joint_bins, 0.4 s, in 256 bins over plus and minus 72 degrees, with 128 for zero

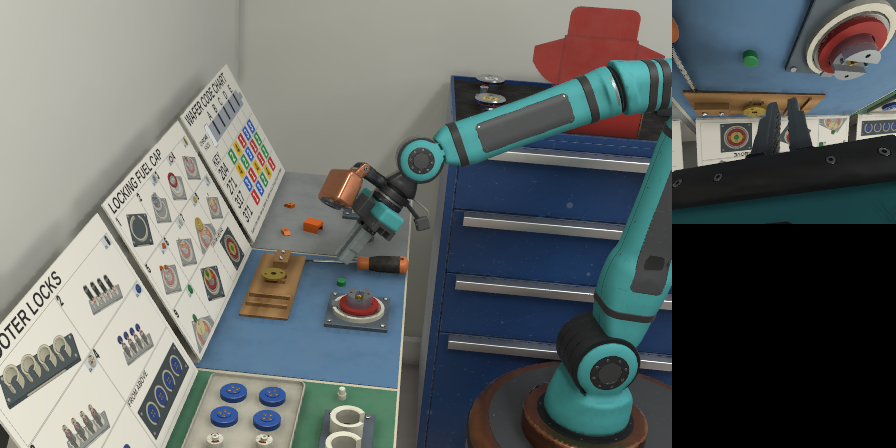R joints 4 -15 128 17 33 -27, 604 -2 881, 59 12 -80, -20 98 0, 10. Camera 905 1481 1627, -17 -90 -41, -99 16 5

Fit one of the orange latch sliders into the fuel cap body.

149 141 113 141 164 66 66
